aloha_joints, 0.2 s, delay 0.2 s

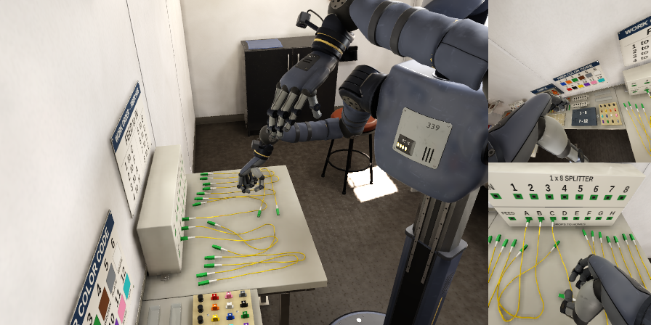R joints -39 28 40 115 52 -68 43, 295 -469 995, 14 53 -84, 61 -71 -35, 7, tips 17 31 106, 18 63 108, 6 43 74, -10 41 66, -21 39 60. L joints 129 6 -83 93 92 -97 88, 433 -86 1471, 0 0 -100, -100 0 0, 96, tips 15 12 123, 21 -106 124, 4 -106 125, -13 -107 122, -28 -104 102. Torso joints 911. Base. Camera 863 419 1787, -44 -73 -53, -84 54 -5
[2.243, 0.096, -1.455, 1.632, 1.606, -1.687, 1.540, 1.00, 0.015, 0.012, 0.123, 0.021, -0.106, 0.124, 0.004, -0.106, 0.125, -0.013, -0.107, 0.122, -0.028, -0.104, 0.102, -0.676, 0.489, 0.705, 2.014, 0.908, -1.179, 0.748, 0.07, 0.017, 0.031, 0.106, 0.018, 0.063, 0.108, 0.006, 0.043, 0.074, -0.010, 0.041, 0.066, -0.021, 0.039, 0.060, 0.911, 0.000, 0.000, 0.000]

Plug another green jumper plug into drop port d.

[2.243, 0.093, -1.456, 1.629, 1.605, -1.687, 1.539, 1.00, 0.015, 0.012, 0.123, 0.021, -0.106, 0.124, 0.004, -0.106, 0.125, -0.013, -0.107, 0.122, -0.028, -0.104, 0.102, -0.890, 0.374, 0.695, 1.950, 1.239, -0.745, -0.024, 0.08, 0.017, 0.031, 0.106, 0.018, 0.063, 0.108, 0.006, 0.043, 0.074, -0.010, 0.041, 0.067, -0.021, 0.039, 0.060, 0.911, 0.000, 0.000, 0.000]
